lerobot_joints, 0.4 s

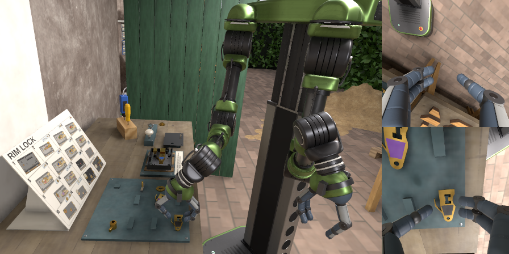R joints -45 29 68 -39 -83 -107, 543 141 19, 2 -1 -100, -89 46 -2, 43, tips 0 -30 130, 12 30 131, -12 29 131. L joints 36 1 137 -35 -110 -143, 325 469 182, 0 0 -100, -5 100 0, 43, tips 0 31 145, 12 -29 146, -12 -30 146. Torso joints 669. Base. Camera 859 735 616, -47 -80 -37, -87 48 6
{"right_j1.pos": -45.1, "right_j2.pos": 28.8, "right_j3.pos": 67.6, "right_j4.pos": -39.4, "right_j5.pos": -83.4, "right_j6.pos": -107.4, "right_grip.pos": 34, "right_thumb_x.pos": 0.0, "right_thumb_y.pos": -30.4, "right_thumb_z.pos": 129.9, "right_index_x.pos": 11.5, "right_index_y.pos": 29.6, "right_index_z.pos": 130.7, "right_middle_x.pos": -11.5, "right_middle_y.pos": 29.3, "right_middle_z.pos": 131.1, "left_j1.pos": 35.7, "left_j2.pos": 1.2, "left_j3.pos": 136.9, "left_j4.pos": -34.9, "left_j5.pos": -109.8, "left_j6.pos": -143.2, "left_grip.pos": 34, "left_thumb_x.pos": 0.0, "left_thumb_y.pos": 30.8, "left_thumb_z.pos": 145.4, "left_index_x.pos": 11.5, "left_index_y.pos": -29.2, "left_index_z.pos": 146.2, "left_middle_x.pos": -11.5, "left_middle_y.pos": -29.5, "left_middle_z.pos": 146.3, "t1.pos": 668.6, "forward.pos": 0.0, "left.pos": 0.0, "turn_left.pos": 0.0}

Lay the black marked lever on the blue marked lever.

{"right_j1.pos": -45.2, "right_j2.pos": 28.8, "right_j3.pos": 65.5, "right_j4.pos": -39.6, "right_j5.pos": -81.8, "right_j6.pos": -106.0, "right_grip.pos": 34, "right_thumb_x.pos": 0.0, "right_thumb_y.pos": -30.3, "right_thumb_z.pos": 130.0, "right_index_x.pos": 11.5, "right_index_y.pos": 29.4, "right_index_z.pos": 130.7, "right_middle_x.pos": -11.5, "right_middle_y.pos": 29.9, "right_middle_z.pos": 131.0, "left_j1.pos": 35.7, "left_j2.pos": 1.2, "left_j3.pos": 136.9, "left_j4.pos": -34.9, "left_j5.pos": -109.8, "left_j6.pos": -143.2, "left_grip.pos": 34, "left_thumb_x.pos": 0.0, "left_thumb_y.pos": 30.6, "left_thumb_z.pos": 145.5, "left_index_x.pos": 11.5, "left_index_y.pos": -29.4, "left_index_z.pos": 146.2, "left_middle_x.pos": -11.5, "left_middle_y.pos": -28.9, "left_middle_z.pos": 146.2, "t1.pos": 668.6, "forward.pos": -0.1, "left.pos": 0.1, "turn_left.pos": 0.0}
